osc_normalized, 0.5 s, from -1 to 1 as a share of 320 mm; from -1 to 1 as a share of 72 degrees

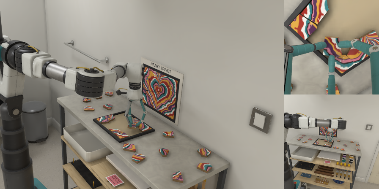R 431 -484 53, 0 0 -100, 99 16 0, 30, tips 0 -20 199, 20 12 199, -18 11 199. Base. Camera -550 -1445 792, 68 63 -38, 70 -72 6

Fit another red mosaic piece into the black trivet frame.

[-0.052, -0.037, -0.019, 0.002, 0.001, -0.381, 0.82, 0.000, 0.000, 0.000, 0.000, 0.000, 0.000, 0.000, 0.000, 0.000, 0.000, 0.000, 0.000]
